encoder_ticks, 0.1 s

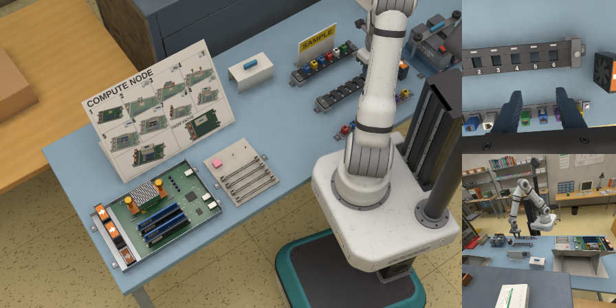R joints 120 27 123 -6 27 -39, -169 -378 111, -6 -2 -100, -97 -25 7, 42. Torso joints 585. Base. Camera 578 657 1558, -13 -52 -84, -94 33 -6
3412,2353,3451,1980,2359,1603,42,585,0,0,2048

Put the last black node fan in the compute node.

3473,2403,3351,1985,2402,1535,42,585,0,0,2048
